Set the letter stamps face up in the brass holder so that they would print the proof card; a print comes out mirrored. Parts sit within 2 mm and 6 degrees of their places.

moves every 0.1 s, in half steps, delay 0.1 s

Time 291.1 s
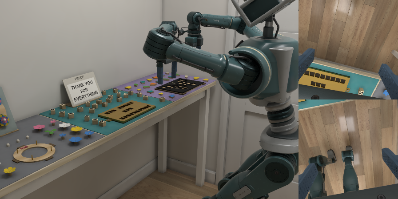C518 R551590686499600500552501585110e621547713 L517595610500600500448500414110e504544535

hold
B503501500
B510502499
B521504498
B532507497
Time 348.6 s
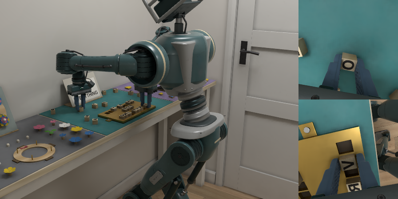C518 R491645672499600500582501443033e517564738 L410646664500600500426500433023e415571591

R498478504e506478501 L504456500500494500500
R496466517500504500500 L518458496500478498500
R494462533500506500500 L531466492500458500500
R491468561500510498500 L551478488500434500500
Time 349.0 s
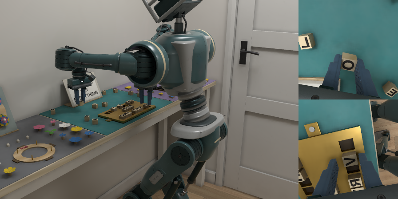C518 R491641674499600500582501442036e519560739 L412638664500600500431500427023e414567590

R484476586500512498500 L567486486500412500500
R482486605500516500500 L577494483500400500500e499486490
R480494613500518500500 L578496481500396500500e502482498
R481502617500518500500 L580502481502394498500
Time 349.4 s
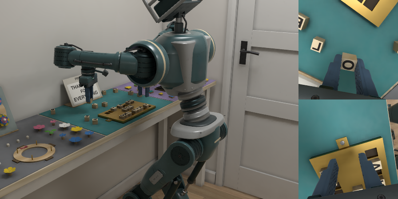C518 R488636691500600500576500435036e535557745 L425634661499600500484500401023e414564588

R481506615500516498500e551508508 L580508481500394498500
R480514607502516500500e535504506 L573512484500400500500
R482524595502514500500e521508504 L567520484500410500500
R490526570502510500500e512510503 L549522488500434500500
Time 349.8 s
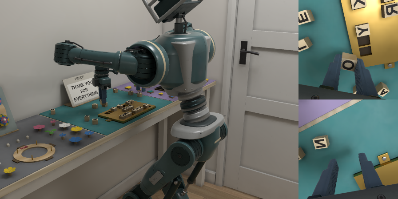C518 R483637715500600500567500426036e547559747 L442635657500600500557500418023e415562589

R491518543500506500500e504508502 L529516493500458500500
R495510523500504500500e502510502 L516510496500478498500
Re498504500
L500500500500498500500
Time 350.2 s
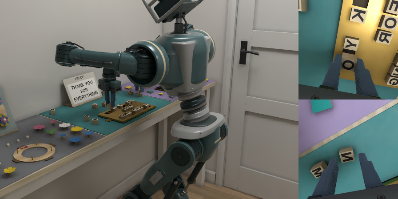C518 R481641726500600499563499422036e549561748 L449639655500600500582500443023e415563591

R500500498
hold
hold
hold
R502512502 L500512500502500498500
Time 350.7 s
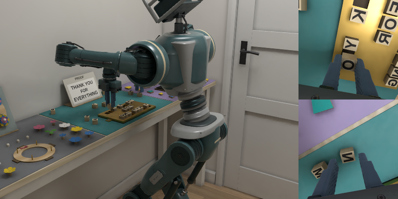C518 R481641726500600500563500422036e549561748 L449639655500600500583500444023e415563591

R502524504 L500522500
R502528504 L498522500
R500520502500500500481 L498516502
R500512500 L500512502
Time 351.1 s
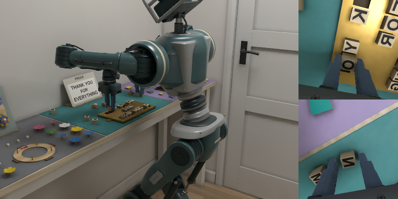C518 R482645727500600500563500422036e548563748 L449642655501600500583499444023e415566591

R500506500 L502512500
L500512500
L500514500
L500510500
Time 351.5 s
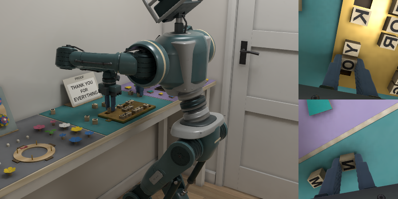C518 R482646727500600500563500422023e548563748 L449645655501600500583499444023e415567592

R500500500500500500490 L500502500500500500513
R500490500
R500478500 L500500500
R500464498 L500490498
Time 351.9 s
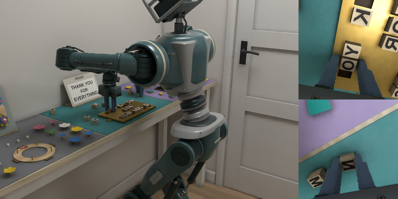C518 R482646727500600500563500422023e548563748 L449646655501600500583499444035e415568592

R497456494500498500500 L500478498
R492456479500496500500 L497466492500494500500
R483464460500494500500 L492462481500488500500
R472474433500490500500e451480491 L484470466500478500500
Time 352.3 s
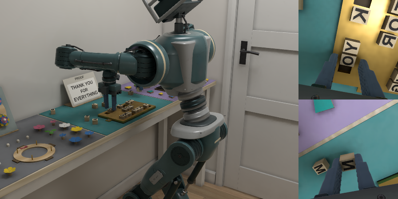C518 R481637725500600500564500423023e549560748 L449642654501600500583499445036e414565590

R464484409500486500500e426480484 L476482450500468500500
R458492396500484500500e411484478 L471490435500458500500
R456496392500482500500 L468496427500452500500
R455502390500482500500 L467502423500450500500
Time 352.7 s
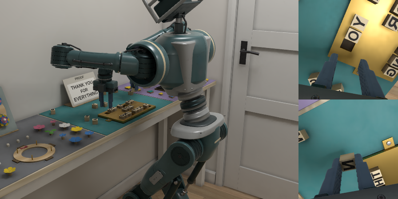C518 R474633707500600500571500430023e535556744 L444637644501600501594500465036e413563577

R458510392498484500500 L467508425498450500500
R461518402498484500500 L471514435498456500500
R467524417498486502500 L476520446498466500500
R475522440500490502500e448508466 L484518464498476500500
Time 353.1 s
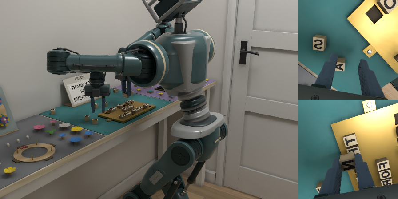C518 R465635684501600500579500439023e514557735 L438638628500600501600500501036e415564559

R486518465e467504476 L492514479498486502500
R494510485500498500500 L497508490
L498502496500498500500
hold
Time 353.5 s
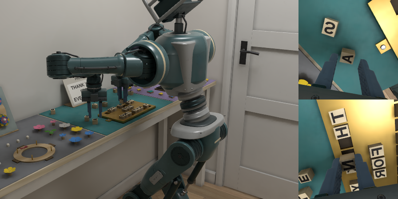C518 R462639675500600500582500443023e506559730 L435642623500600500599500513036e417566553

hold
R500508500 L500512502
R500516500 L500524502
R500518500 L500526500
